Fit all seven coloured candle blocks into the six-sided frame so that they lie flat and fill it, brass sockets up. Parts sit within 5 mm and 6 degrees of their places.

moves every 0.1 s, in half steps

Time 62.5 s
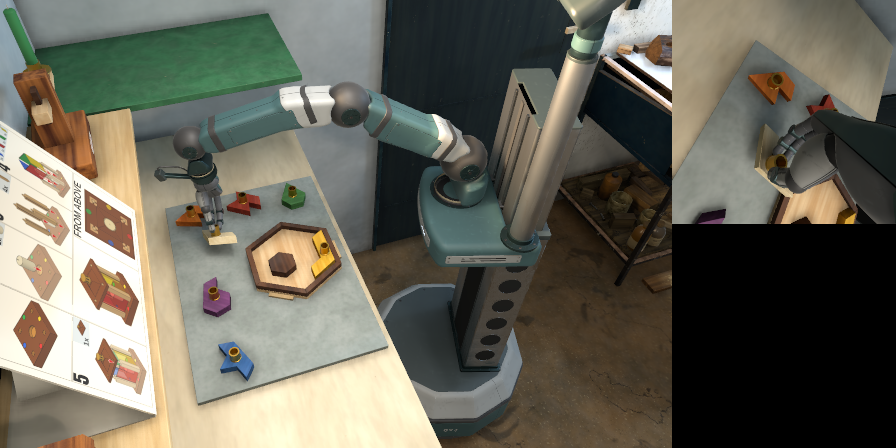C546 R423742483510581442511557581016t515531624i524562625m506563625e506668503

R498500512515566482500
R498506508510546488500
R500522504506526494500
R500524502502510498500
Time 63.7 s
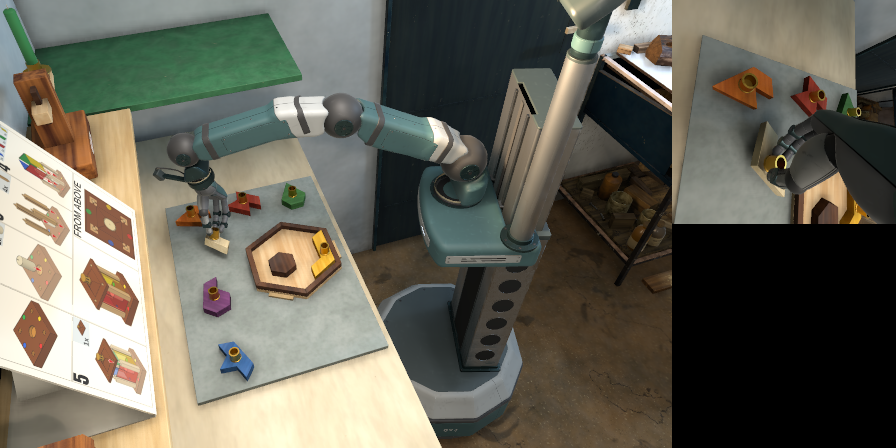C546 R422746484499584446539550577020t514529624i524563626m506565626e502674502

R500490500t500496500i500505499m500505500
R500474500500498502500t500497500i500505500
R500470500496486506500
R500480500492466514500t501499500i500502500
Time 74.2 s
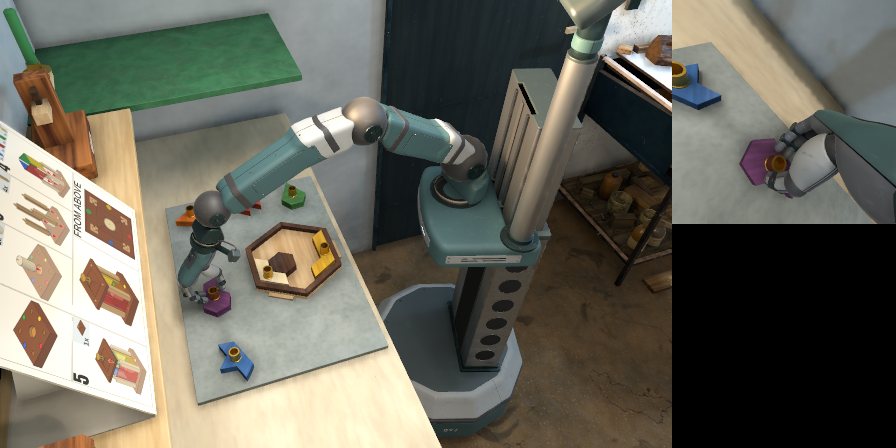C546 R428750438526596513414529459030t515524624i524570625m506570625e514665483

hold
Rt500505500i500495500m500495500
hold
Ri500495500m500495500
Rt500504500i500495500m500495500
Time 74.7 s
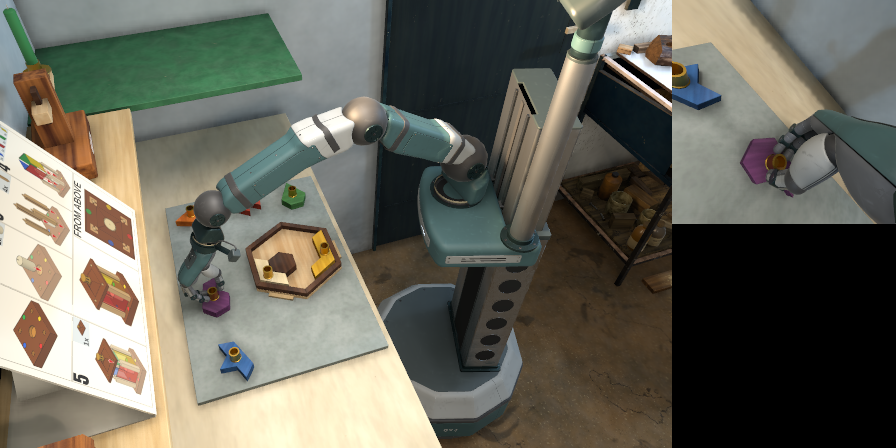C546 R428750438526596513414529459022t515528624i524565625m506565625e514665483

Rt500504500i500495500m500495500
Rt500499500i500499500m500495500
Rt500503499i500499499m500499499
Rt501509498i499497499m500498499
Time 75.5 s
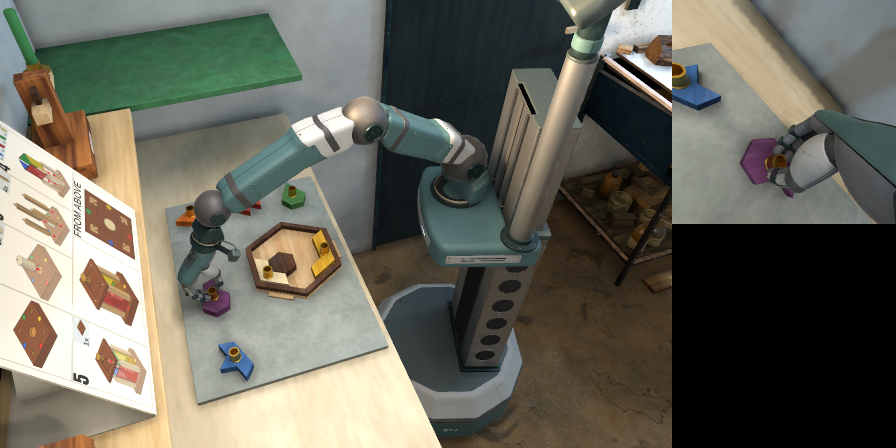C546 R428750438526596512413529459017t515530624i524562625m506562625e514664483

R506474496492524494500t501510497i499494498
R508480496488544490500m500495498
R512490494484560486500
R514494492482568485500t501511497i499493498m500494498
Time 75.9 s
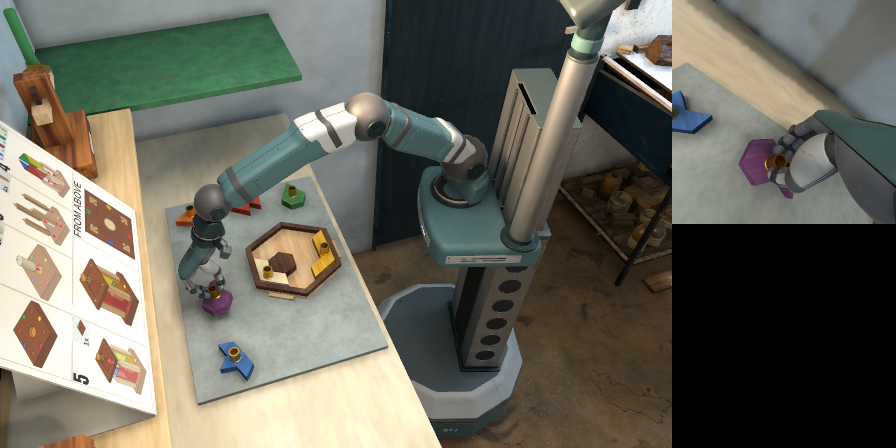C546 R430746437534594496407533482016t515531624i524562625m506562625e515662484

R514494490482568485500t501512497i499492498
R514496492484562488500
R512498494486554488500
R512498494488550490500m500493497
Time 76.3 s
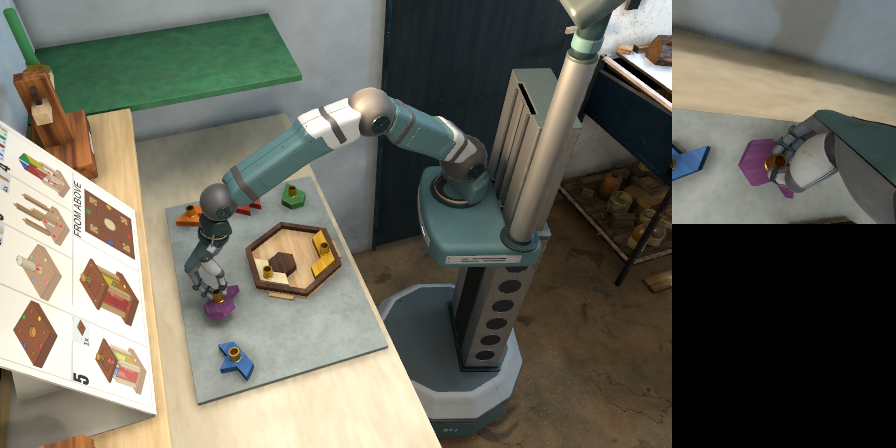C546 R433745434535589470411541519016t515531624i524562626m506562626e517660484

R510504496490538492500
R506520498494522496500
R502522498498510498500
R500514500
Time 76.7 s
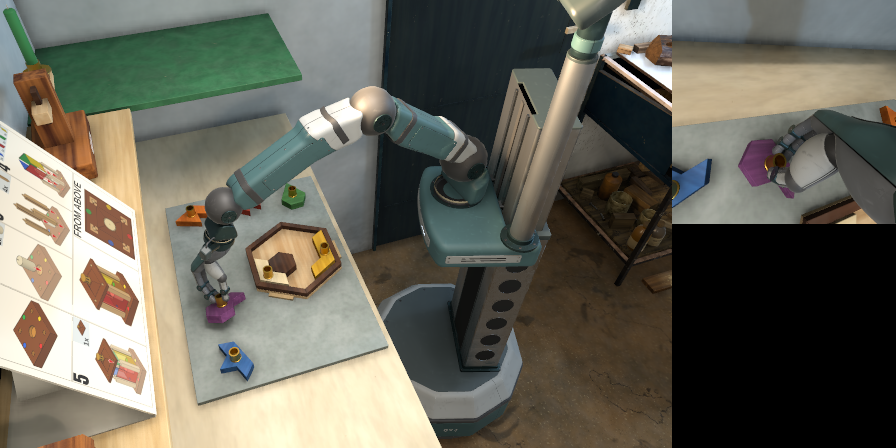C546 R434748433531586459418546534016t515531624i524562626m507562625e518659484

hold
hold
hold
R500504500t500506499i499496499m500497499
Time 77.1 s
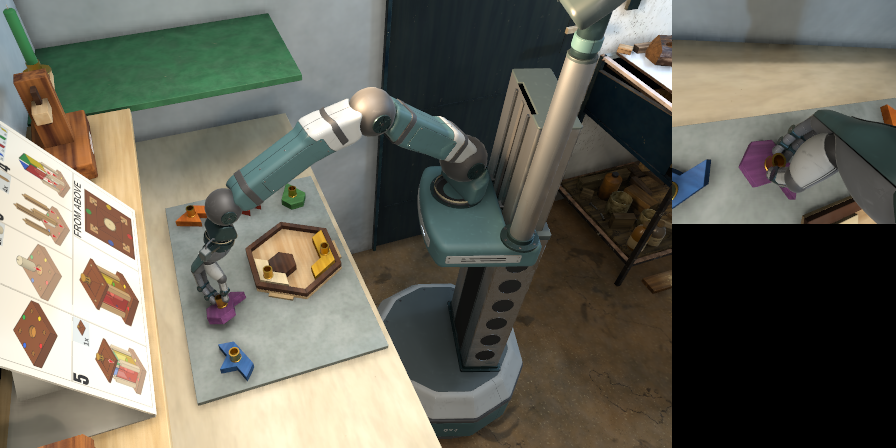C546 R434748433531586459418546534016t516531624i524562626m507561625e517659484

Rt499500500i500499500m500500501
Rt500498500i500502500m500502500
R502496498t500496500i500504500m500505500
R502482498t500494499i500508499m500508499
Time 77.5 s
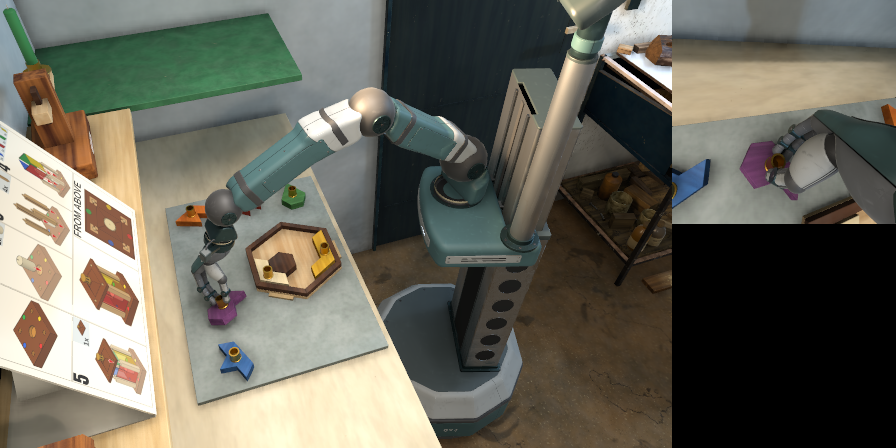C546 R434748433531586459418546534021t516528625i524564626m507563625e517660484

R500466500500496502500t500495500i500506500
R500464498502482508500t500498500m500503500
R502474496504464516500
R504488490507442528500
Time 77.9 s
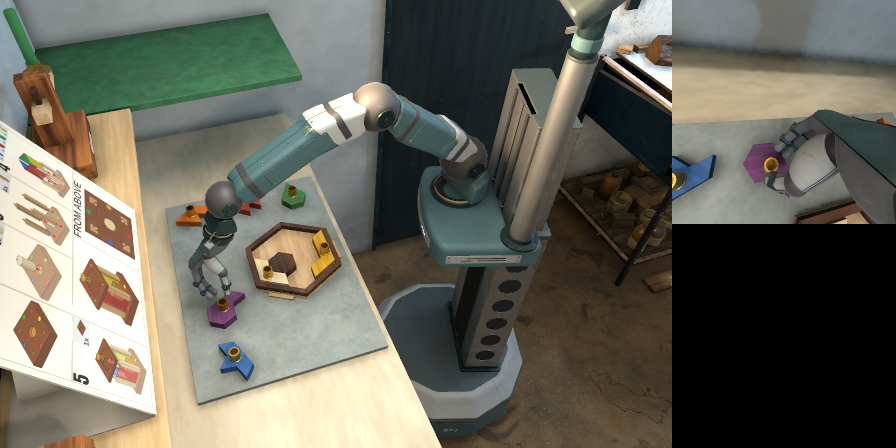C546 R434742432531588464412541524031t516524624i524570626m507569625e520657485

R506496488513426538500
R508500488517418546500i499499500
R510502488521418549500
R510502488521430545500
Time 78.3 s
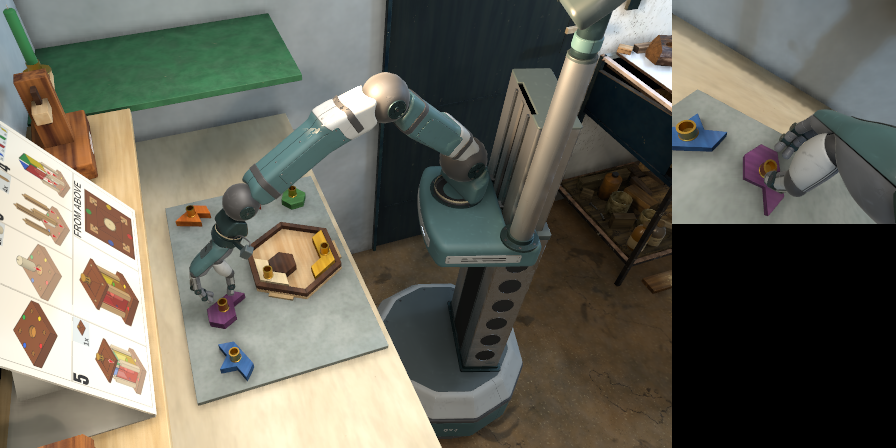C546 R435743431515598489404512474030t516524624i524569626m507569625e525652486

R510502490519446535500
R506502494511470520500
hold
hold
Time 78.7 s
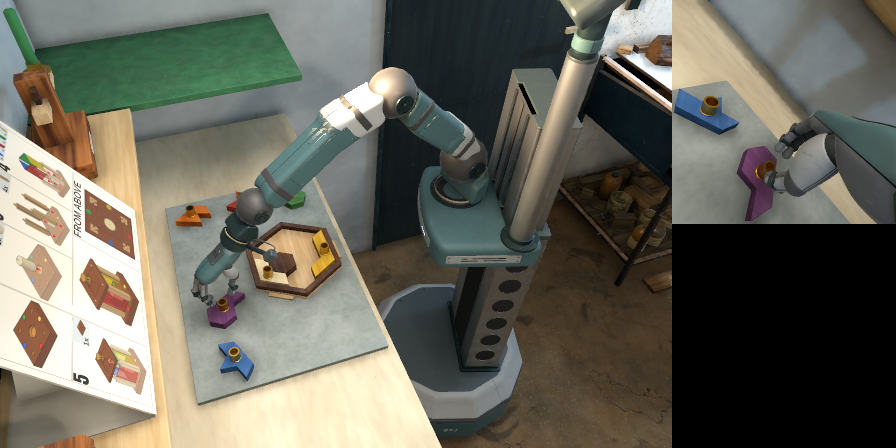C546 R436743430500600500413499451030t516524624i523569626m507569625e527649486

R500500500500500500500
hold
hold
R498518502
R498534504
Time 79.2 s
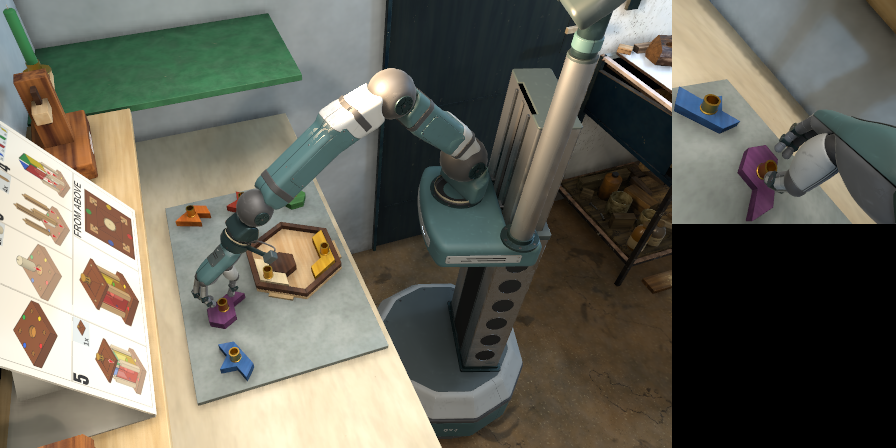C546 R436745430500600500413499451030t516524624i523569626m507569625e527650486

R498542504
R500534502
R500522500
hold
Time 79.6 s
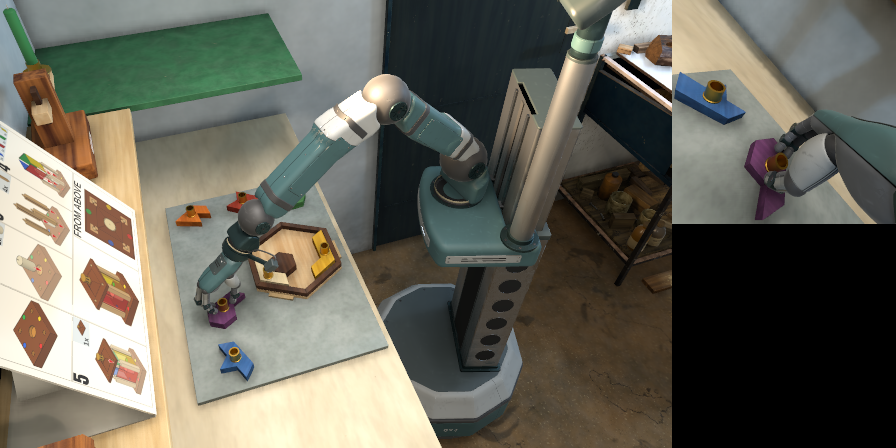C546 R435751431500600500413500451030t516524624i523569626m507569625e525652485

R500500500
hold
Rt499505500i500494500m500495500
hold
Rt500505500i500494500m500495500
Rt500504500i500494500m500495500
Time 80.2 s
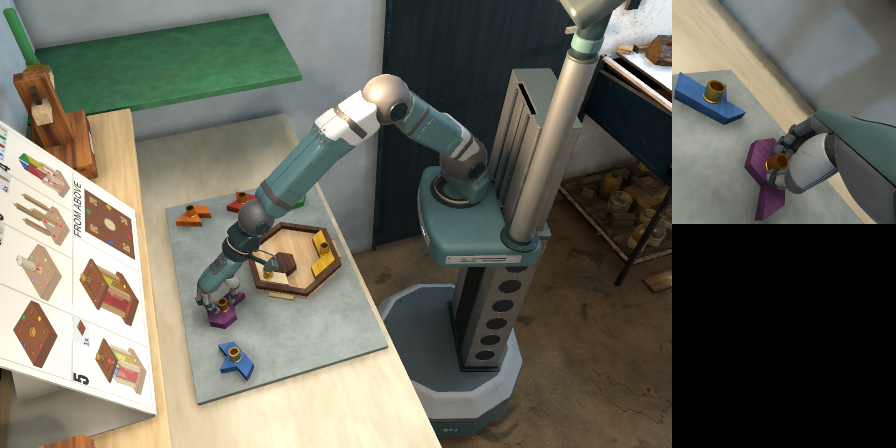C546 R435751431500600500413500451020t515528624i523563626m507564625e525652484

Rt500504500i500494500m500495500
Rt500499500i500499499m500495500
Rt500503499i500497499m500499499
Rt501509497i499495498m500498498
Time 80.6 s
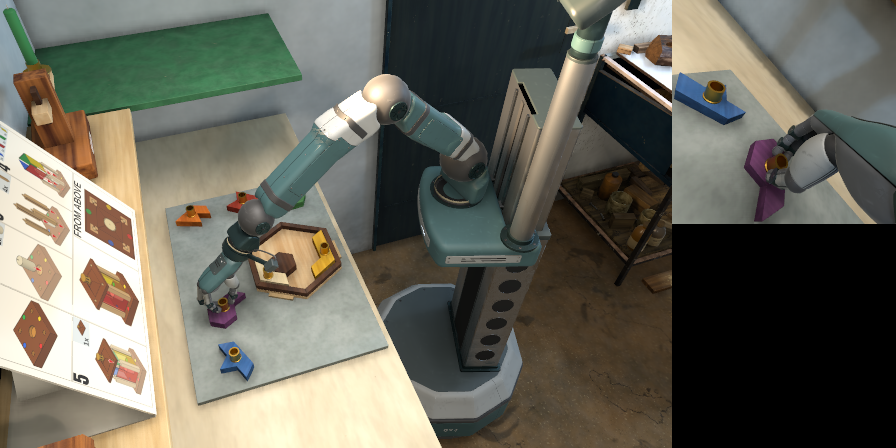C546 R435751431500600500413499451018t515528625i524561626m507561626e525652485

Rt501514496i499493498m499497498
Rt501511498i499495499
R500496500
R500480502500500498500t501509498i499494498
R502460502
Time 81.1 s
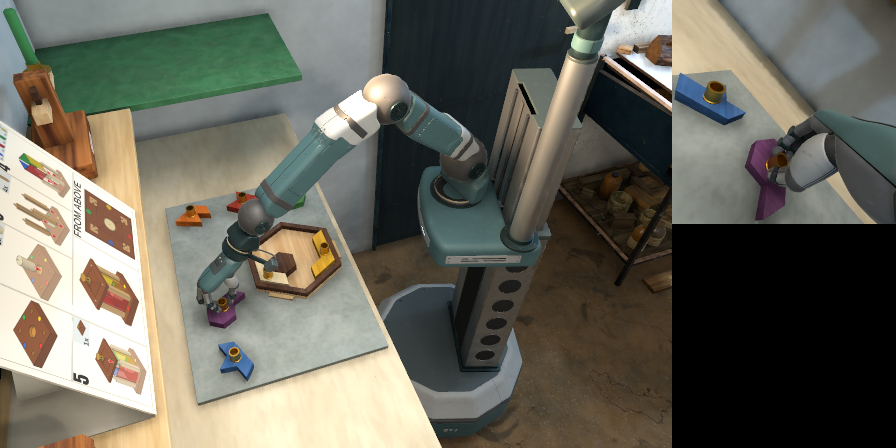C546 R435750431500600500413500451015t515531624i524561626m506561625e525652485

R508450506t501510497i499493498
R518450511m500496498
R535452521t502512496m500495498
R557454534t502513496i498492497
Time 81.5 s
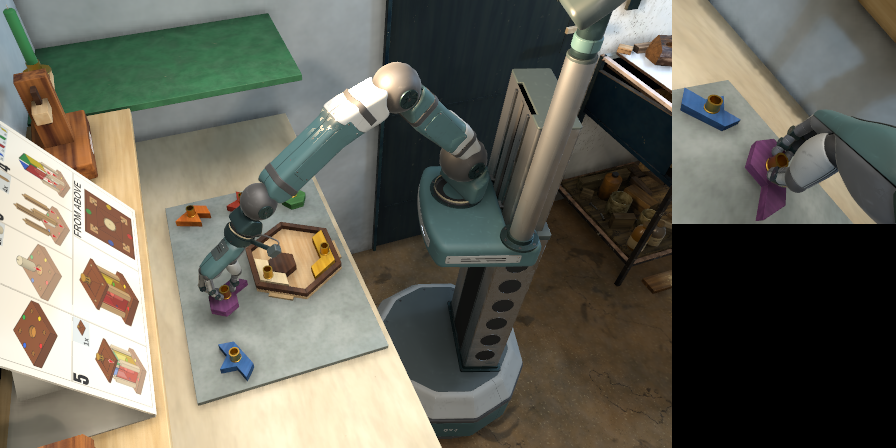C546 R439740433500600500413500452015t515531624i524560626m506561625e531646488

R577464544
R589476551
R596488557500502498500
R602492561
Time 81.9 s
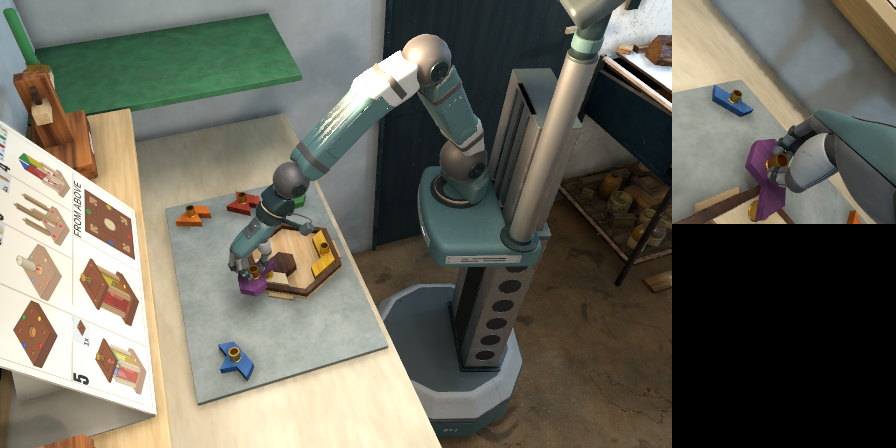C546 R456734443500600500412500452015t515531624i524560626m506561625e546636496

R602494559
R595494553
R575496542
R555498532
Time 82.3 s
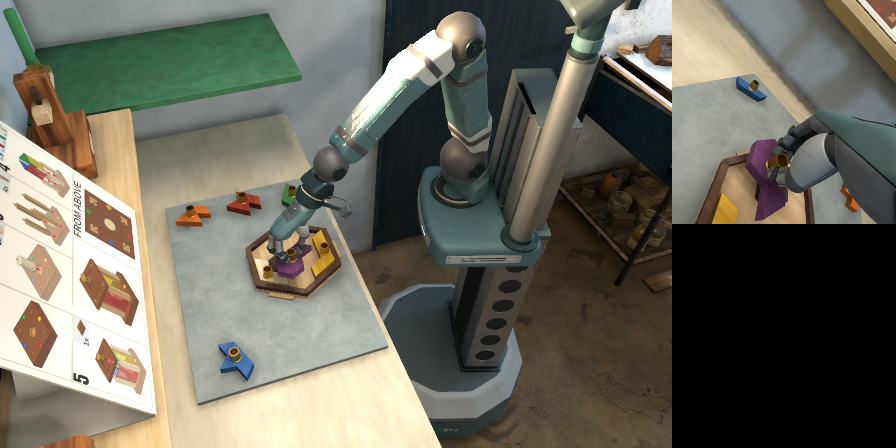C546 R475733454500600499412499452015t515531624i524560626m506561625e562630505

R529504519
R510510506
R500510500
R500506500
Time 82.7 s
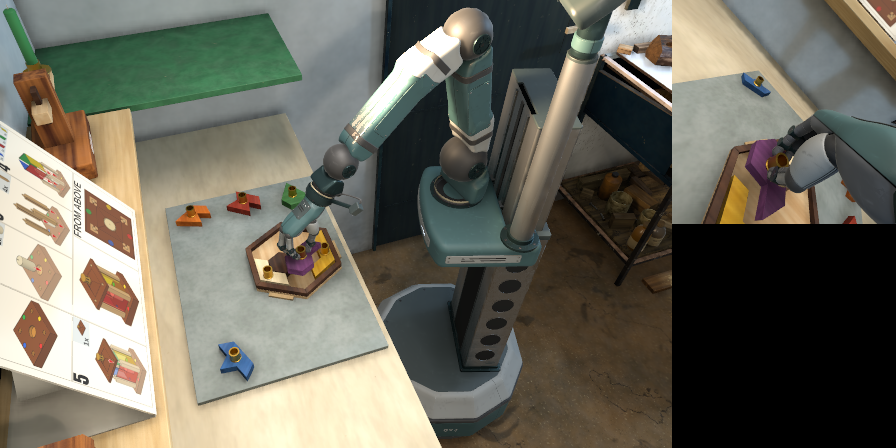C546 R479735456500600500412500452015t515531624i524560626m506561625e564629507

hold
R500500500
hold
hold
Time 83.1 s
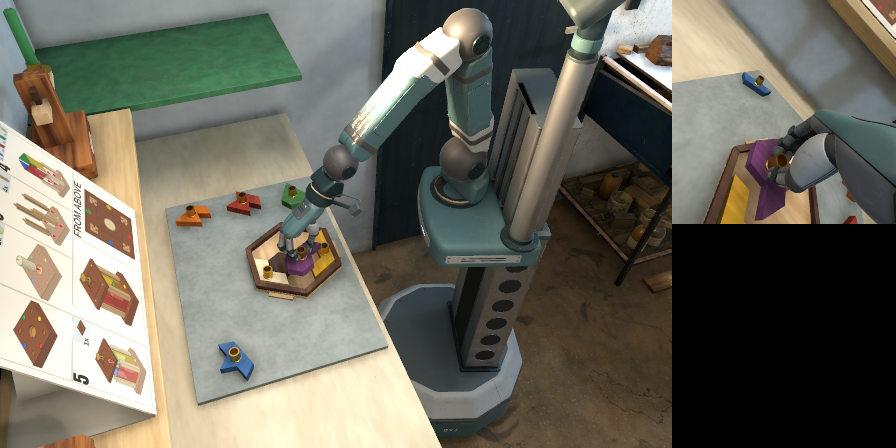C546 R479735456501600500412500452015t515531624i524560626m506561625e564629507

R502504496504494502500
R502510494506488504500
R502518494506490504500
R502522498
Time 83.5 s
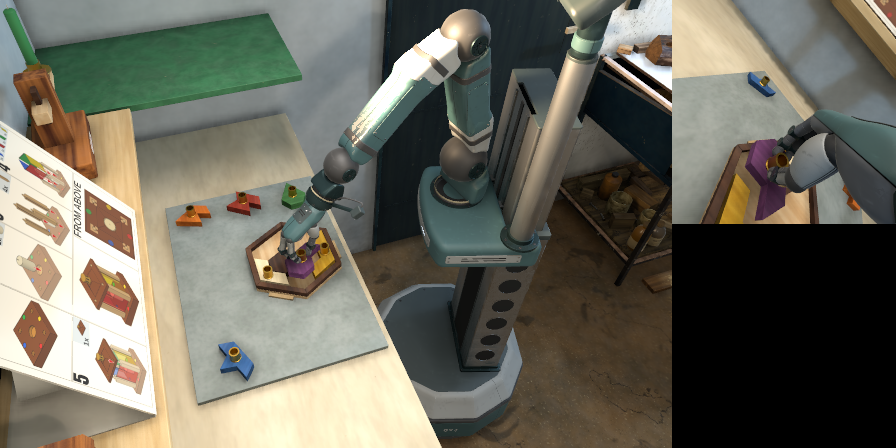C546 R479737455498600503415500447015t515531624i524560626m506561625e563629506

R500526500500500500500
R500526500
R500524500
R500522502
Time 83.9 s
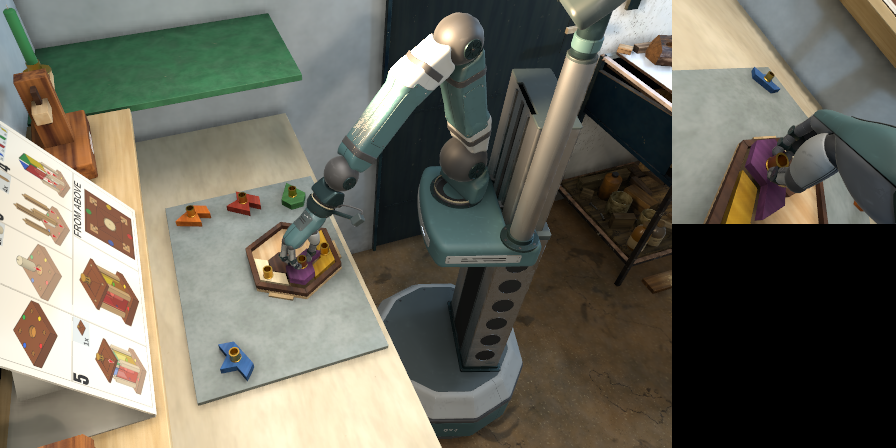C546 R479742455499600503415500447015t515531624i524560626m506561625e560630504

R500522502
R500522502
R498522502
R496520502500502500500t501512496
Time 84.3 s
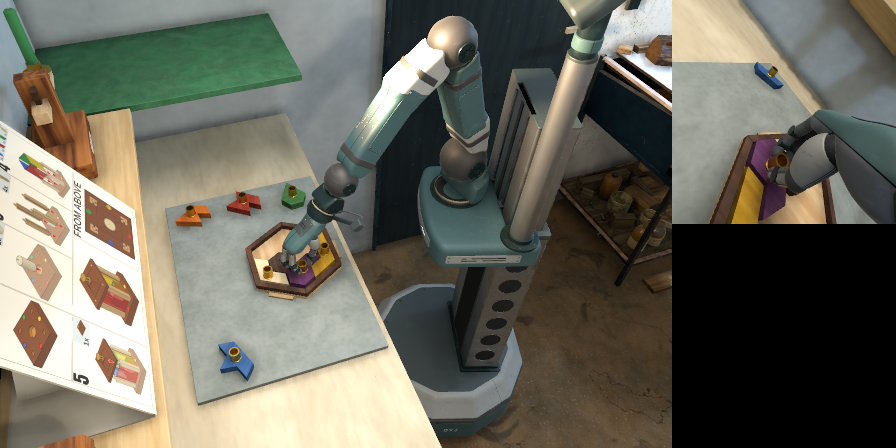C546 R479747455498600503415500447015t515531624i524560626m506561625e556631502

hold
R498504500
hold
hold
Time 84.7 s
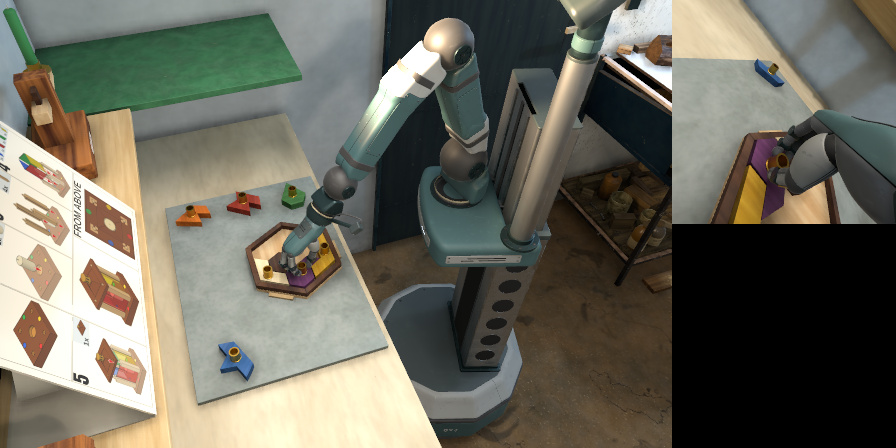C546 R479749455499600503415500448015t515530624i524560625m506561625e555632501

R500502500t500507498i499496499m500498499
Rt500501500i500501500m500501500
R500502500t500498500i500502500m500502500
R500498500t500496500i500504500m500504500
R500480502t500494500i500509500m500507500
R498462504t501494500
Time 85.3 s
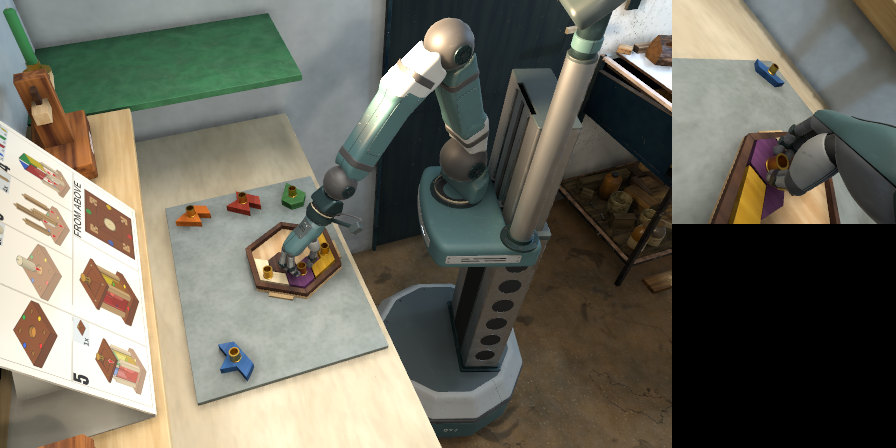C546 R479748455499600503415500448024t514526624i524565626m506565625e556631502

R490460516500504498500t501498500i500505500
R477474531502510496500i500501500
R456488555502518492500
R440496578502526490500
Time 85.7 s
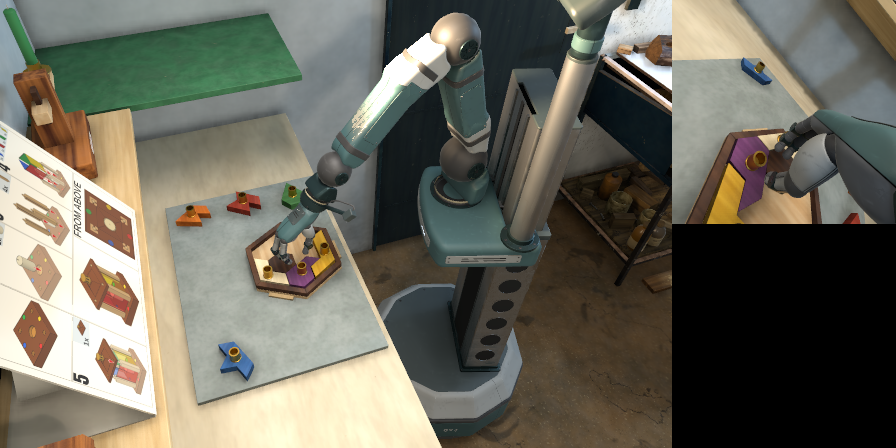C546 R474742461502600504411503454030t515524624i524570626m506569625e558631505

R429500596504530488500
R423502606504532486500
R419502610504532486500
R419502612502530486500
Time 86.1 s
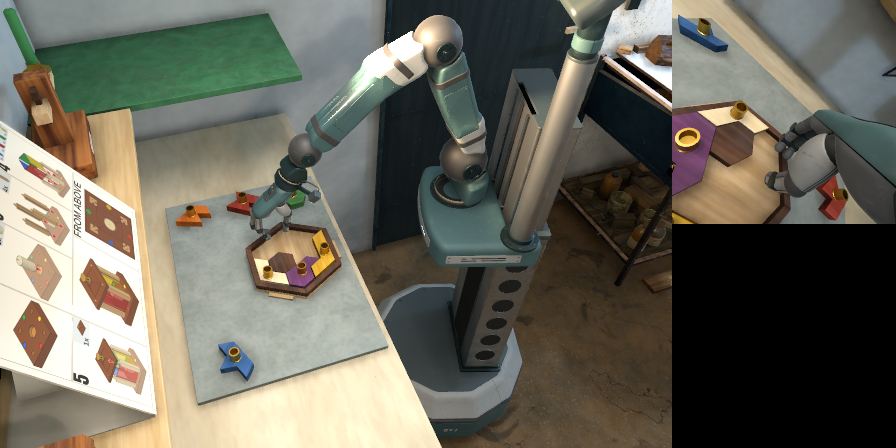C546 R460742481512599504404513475030t515524624i524569626m506569625e549633507

R419502614502530486500
R421502616502528486500
R421502614500526488500
R423502610500524488500
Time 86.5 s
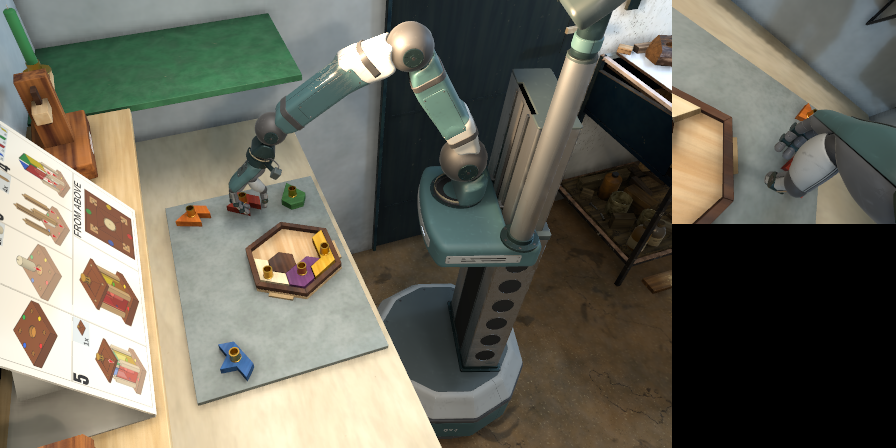C546 R444742503523597502403523494030t515524624i524569626m506569625e535639511

R435502596500520490500
R450502577500516492500
R473502545500510496500
R489500518
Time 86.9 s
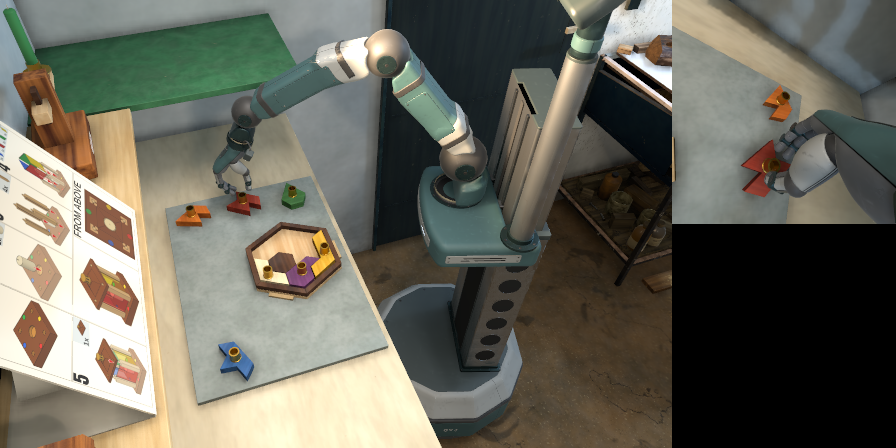C546 R434742518529596498405530506030t515524624i524569626m506569625e526645516

hold
hold
R500518506
R500534508
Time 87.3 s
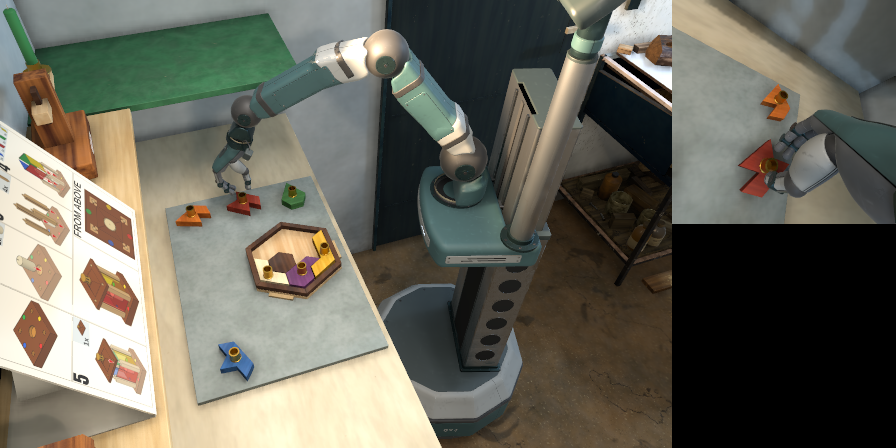C546 R434743518529596498405529506030t515524624i524569626m506569625e525645517

R500540506
R500534502
R500520500
hold
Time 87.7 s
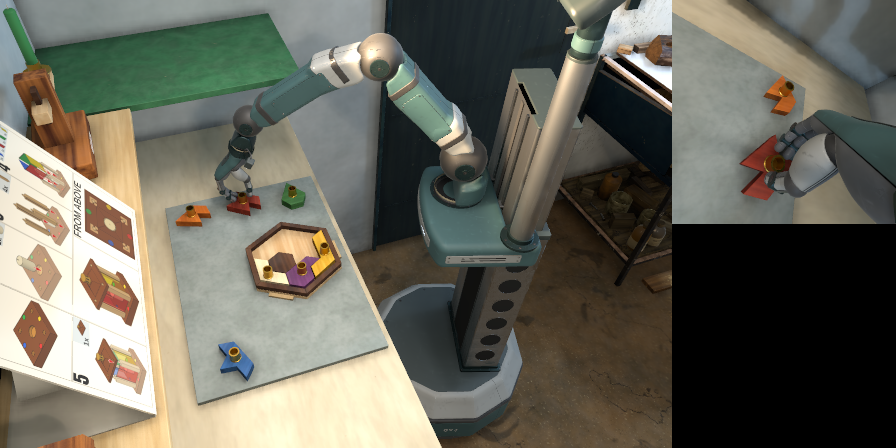C546 R433750519529596498405529506030t515524624i524569626m506569625e523647517

hold
hold
Rt500504501i500494500m501496501
hold
Rt500505500i500494500m500495500
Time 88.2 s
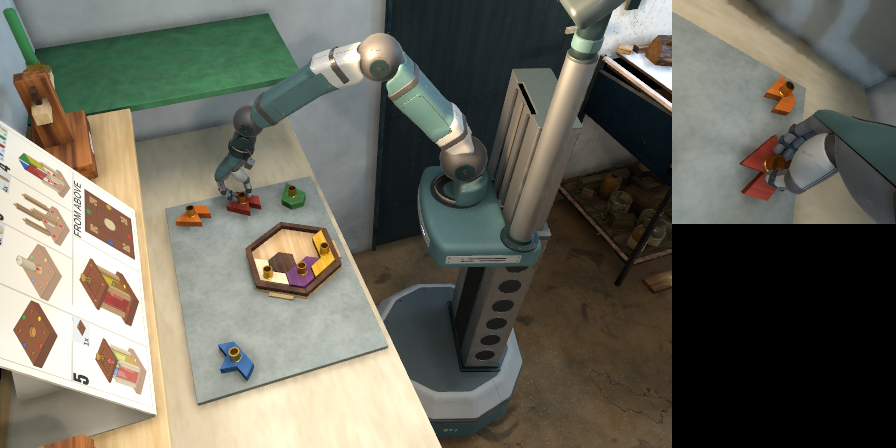C546 R433750519529596498405529506023t515527625i524564626m507566626e523648517

Rt500506500i500494500m500494500
Rt500506500i500494500m500494500
Rt500500499i500499500m500494500
Rt500505499i499497499m500498499
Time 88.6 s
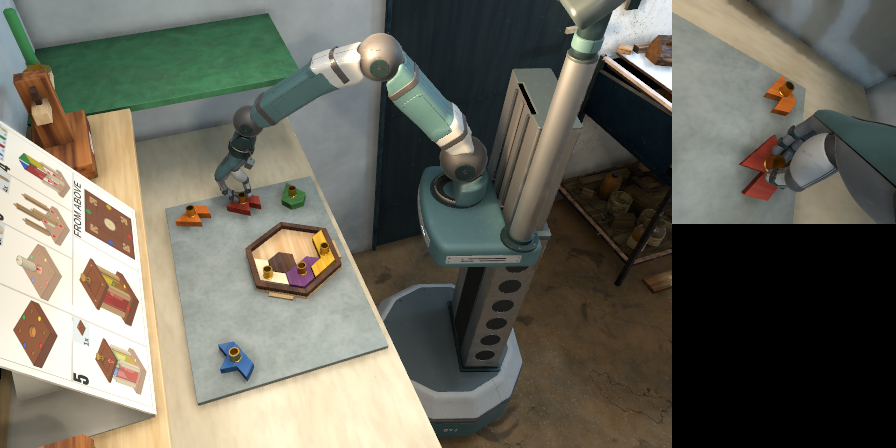C546 R433750519529596498405529506019t515527625i524562626m507561626e523647517

Rt501511497i499495498m500497498
Rt501514496
Rt501512497m499496498
R500492500500498500500
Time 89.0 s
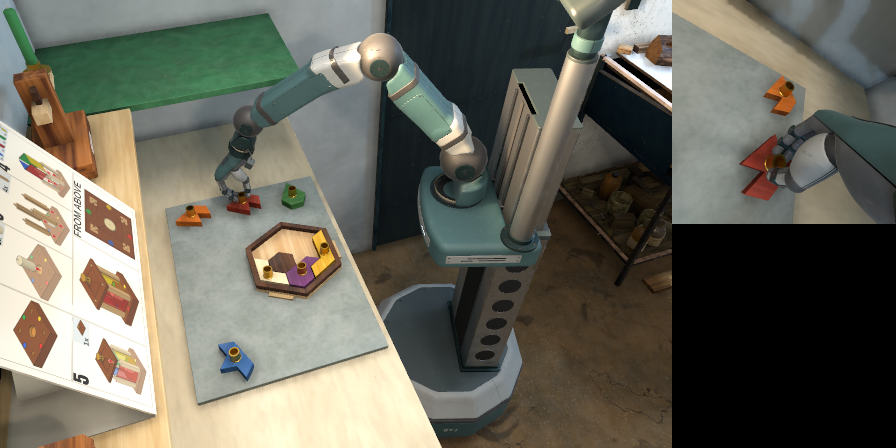C546 R433750519529596498404529506017t515530624i524562626m506562626e523647517

R500478498502494498500i499494498
R502472494506480494500
R504480490512460488500
R506490484517438480500
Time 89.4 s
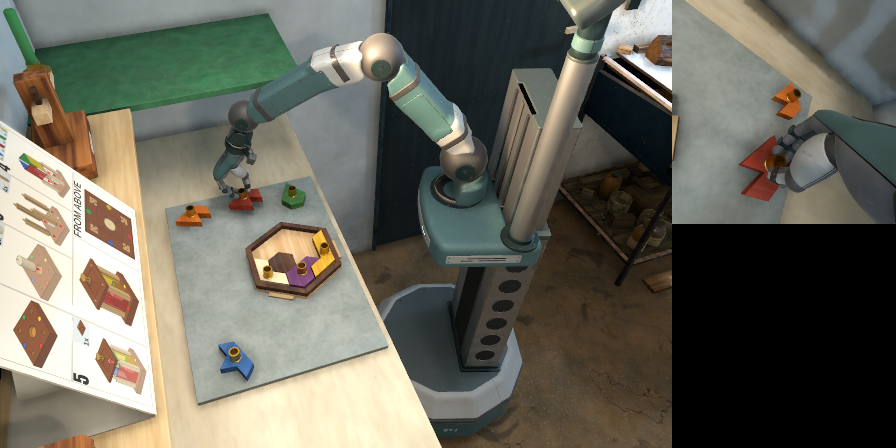C546 R434746518533594510407535489016t515530624i524562626m506561626e523647516

R509492480519422477500t501511497i499493498m500495498
R511494478517412476500t501513496m500494497
R513494478515408476500i498492497
R513498482511412476500
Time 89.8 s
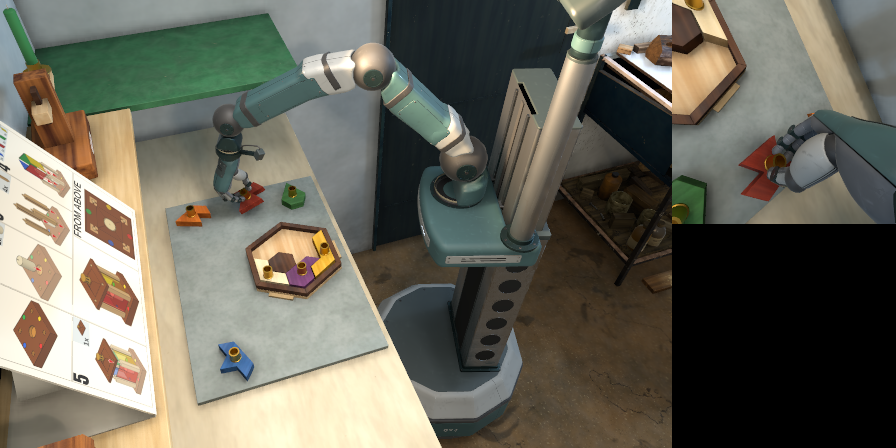C546 R436744515532585543436552443015t515531624i524561626m506561625e519651513

R512500484509422478500
R514500486505426480500
R516500484503420478500
R516500484501414476500
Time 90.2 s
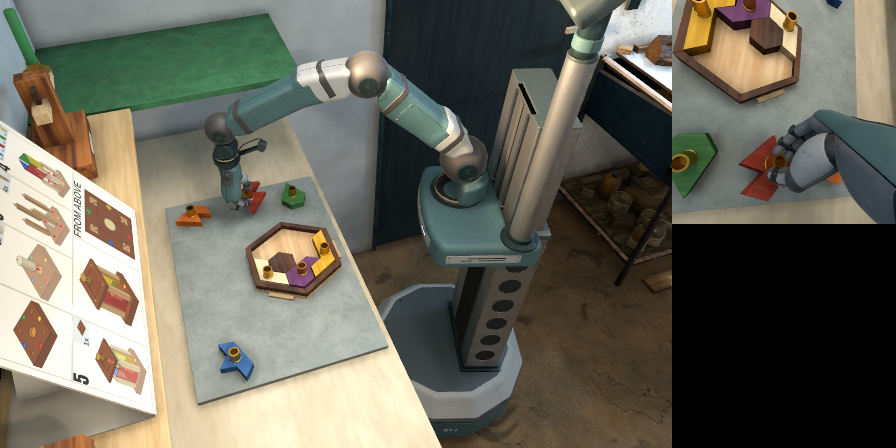C546 R439744513515579559485561422015t515531624i524562625m506561625e516654510

R516500486497410476500
R516500488493412476500
R516500490491414476500
R514498490489422476500
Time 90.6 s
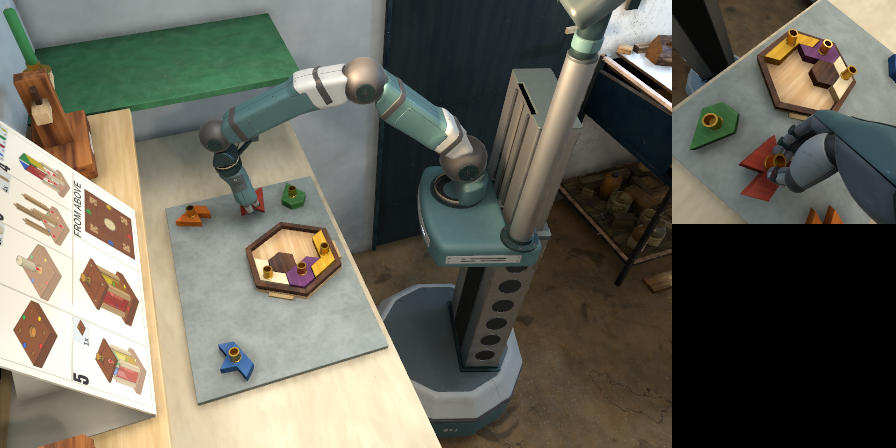C546 R441744510491582556543554428015t515531624i524562625m506561625e514656508

R512498490487430478500
R512500492485430478500
R512502492481426475500
R512504492477426475500
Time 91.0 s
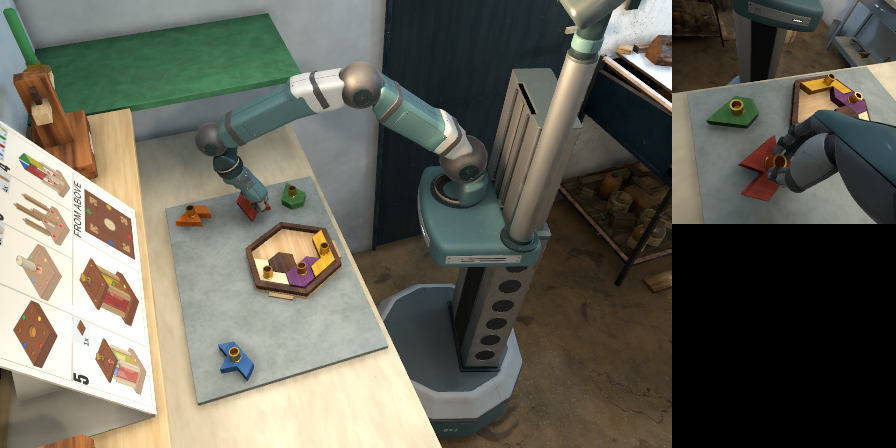C546 R443744508481590538582536455015t515531624i524562625m506561625e512658507

R510506494477436477500
R508512496482454483500
R504520496488474490500
R502520498494488496500
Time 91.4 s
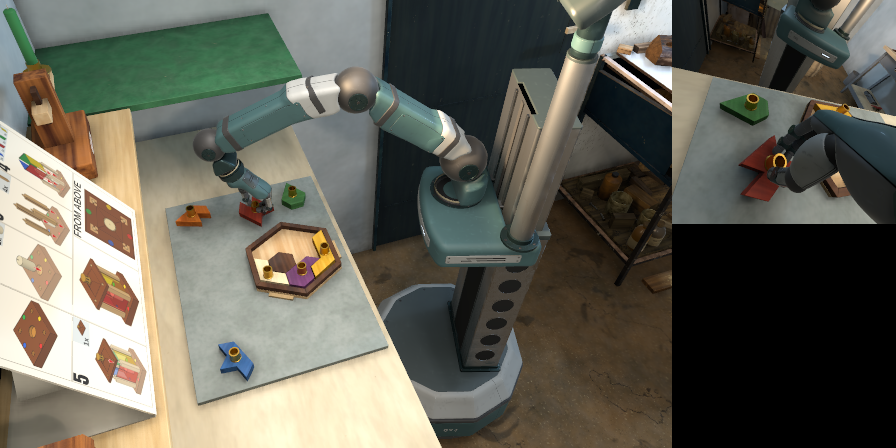C546 R445748507482596522595523478015t515531624i524562625m506561625e510661507

R500512498
R500504500500500500500
hold
hold
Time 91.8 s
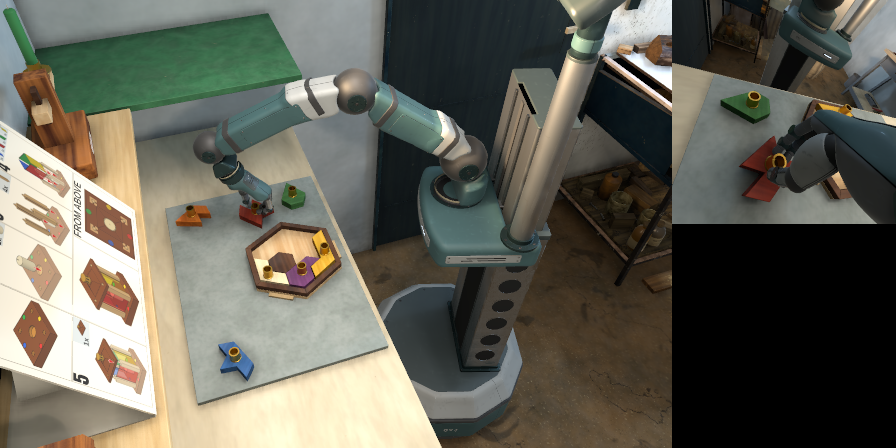C546 R445749507482596521595523479016t515531624i524561625m506561625e509662507

R500502500t501507498i499496499m500497499
Rt500501500i500501500m500500501
R500502498t500498500i500502500m500502500
R500498498t500496500i500504500m500504500
